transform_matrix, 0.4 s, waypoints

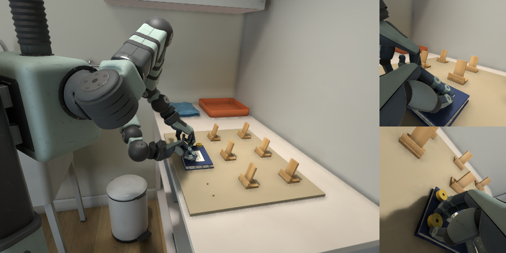R 474 -154 46, 1 -1 -100, 48 -88 1, 16, tips 9 25 104, 20 54 105, 4 52 105, -8 36 47. L 397 -243 57, 34 -82 -46, -94 -25 -24, 0, tips 11 -34 104, 18 -40 105, 3 -41 105, -10 -41 101. Base. Camera -233 -599 472, 79 48 -38, 53 -85 4
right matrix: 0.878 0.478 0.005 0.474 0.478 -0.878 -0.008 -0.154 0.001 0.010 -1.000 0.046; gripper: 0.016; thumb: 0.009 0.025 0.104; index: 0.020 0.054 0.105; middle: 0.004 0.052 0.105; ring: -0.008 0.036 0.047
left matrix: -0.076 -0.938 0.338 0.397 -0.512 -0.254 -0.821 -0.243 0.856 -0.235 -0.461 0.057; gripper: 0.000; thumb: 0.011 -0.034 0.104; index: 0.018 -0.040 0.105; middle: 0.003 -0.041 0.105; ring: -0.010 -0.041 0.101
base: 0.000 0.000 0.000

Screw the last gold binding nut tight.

right matrix: 0.879 0.477 0.005 0.477 0.477 -0.879 -0.003 -0.152 0.003 0.006 -1.000 0.046; gripper: 0.019; thumb: 0.007 0.023 0.104; middle: 0.006 0.055 0.105
left matrix: -0.075 -0.940 0.332 0.397 -0.517 -0.248 -0.819 -0.243 0.853 -0.233 -0.467 0.050; thumb: 0.012 -0.037 0.103; index: 0.018 -0.041 0.105; middle: 0.004 -0.040 0.105; ring: -0.010 -0.043 0.102
